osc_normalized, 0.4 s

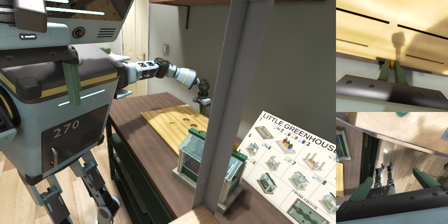R 367 -228 466, 0 0 -100, 0 -100 0, 110. L 318 795 39, 8 14 -99, -87 50 0, 15. Base. Camera 657 -350 600, -43 79 -44, 86 50 7

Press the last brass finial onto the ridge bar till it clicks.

[0.000, 0.000, 0.000, 0.000, 0.000, 0.000, -1.00, 0.085, -0.291, 0.257, 0.001, -0.001, -0.123, 1.00, 0.000, 0.000, 0.000]
